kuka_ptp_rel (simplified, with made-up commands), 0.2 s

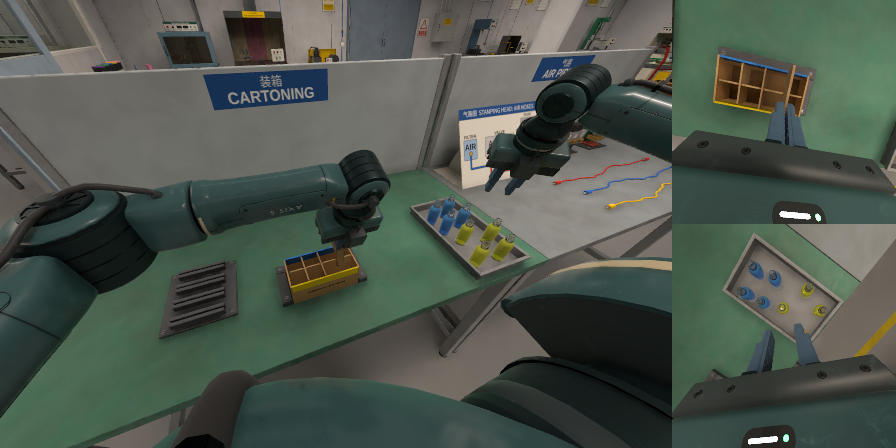R joints 62 100 -49 112 82 -89 -123, 362 -538 230, 25 -25 -94, -70 -71 1, 29. L joints 90 -15 -90 79 -110 91 91, 415 -175 146, 35 -1 -94, -5 -100 0, 2. Torso joints 363. Base. Head -23 41. Camera 107 -33 498, 69 -29 -66, -39 -92 0

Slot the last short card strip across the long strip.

R: PTP_REL {A1 0.00, A2 0.05, A3 -0.04, A4 -0.01, A5 0.03, A6 0.07, A7 -0.03}
L: PTP_REL {A1 -0.29, A2 -0.12, A3 -0.24, A4 -0.10, A5 -0.18, A6 -0.23, A7 0.33}
L: GRIP(0.0)
